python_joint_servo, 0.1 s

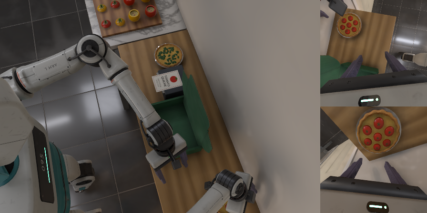R joints 94 13 -119 44 -97 63 -105, 726 -260 918, 40 -30 -87, 60 80 0, 87. L joints 104 8 -113 83 -72 52 -1, 500 -79 947, 11 -32 -94, -94 -33 0, 87. Torso joints 386. Base. Camera 404 -228 1962, 11 37 -92, 96 -28 0
right.servo_j([1.632, 0.234, -2.073, 0.774, -1.695, 1.091, -1.831])
right.gripper.move(0.087)
left.servo_j([1.817, 0.137, -1.968, 1.446, -1.259, 0.909, -0.025])
left.gripper.move(0.087)
torso.move(0.386)
base.move(0.000, 0.000, 0.000)

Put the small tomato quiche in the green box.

right.servo_j([1.612, 0.230, -2.078, 0.770, -1.704, 1.075, -1.817])
left.servo_j([1.806, 0.134, -1.974, 1.442, -1.267, 0.900, -0.024])
